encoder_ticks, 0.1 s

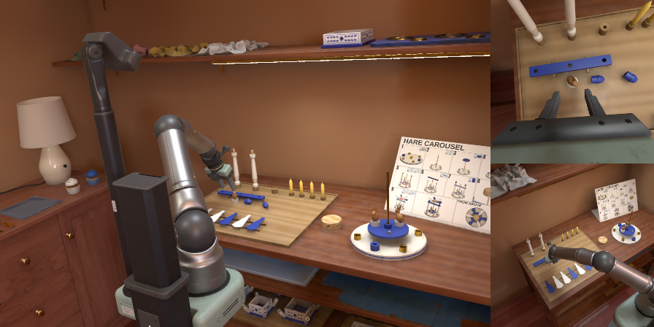R joints -51 49 -30 81 11 32 30, 655 319 877, 45 -3 -89, -7 -100 0, 48. Torso joints 469. Camera -850 -786 1594, 79 53 -32, 52 -85 -10
1468,2606,1706,2970,2173,2417,2393,48,469

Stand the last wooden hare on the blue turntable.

1470,2614,1706,2964,2174,2418,2398,48,469
